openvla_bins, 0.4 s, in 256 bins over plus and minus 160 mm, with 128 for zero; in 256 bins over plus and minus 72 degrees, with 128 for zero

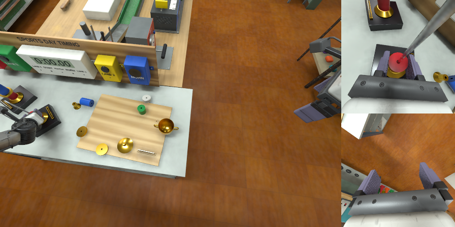R 357 -29 377, -5 36 93, 74 -62 28, 94. L -675 9 748, -49 -40 77, 80 -56 22, 40. Base. Camera 1625, 0 -42 -91

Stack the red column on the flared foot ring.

128 128 128 128 128 128 255 128 128 129 128 128 128 156 128 128 128
